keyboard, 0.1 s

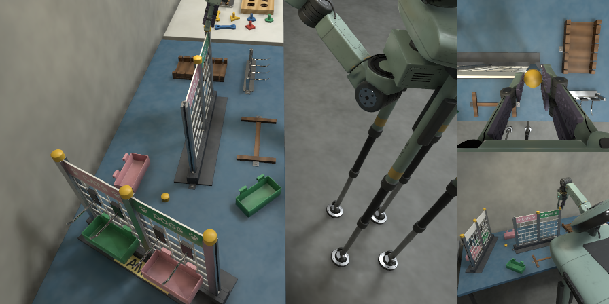R -74 559 1128, -26 97 3, 11 0 99, 26. Base. Camera 931, 0 75 66, 100 0 0

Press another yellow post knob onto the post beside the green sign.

> r1 x26
